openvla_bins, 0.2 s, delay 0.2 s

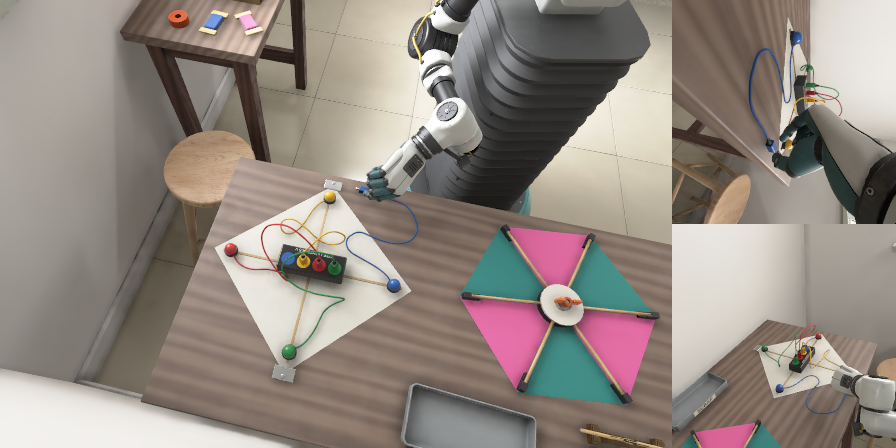R 77 -85 899, -70 13 70, -30 84 -45, 10, tips 15 29 124, 16 65 125, 7 44 74, -10 40 66, -21 40 59. Base. Camera 785, 4 -46 -89

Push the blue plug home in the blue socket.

127 130 131 128 128 128 15 129 131 128 128 124 128 128 128 128 128 128 128 128 128 128 128 128 128
